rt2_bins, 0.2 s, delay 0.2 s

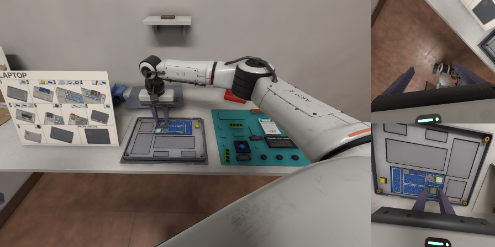R 569 -102 835, 0 0 -100, 42 91 0, 33. L 320 340 997, 0 0 -100, 42 -91 0, 128. Base. Head -24 47. Camera 143 -33 1274, 62 -28 -73, -41 -91 0

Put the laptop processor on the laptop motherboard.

0 128 128 128 128 128 128 240 128 128 128 128 128 128 0 128 128 128 128 128
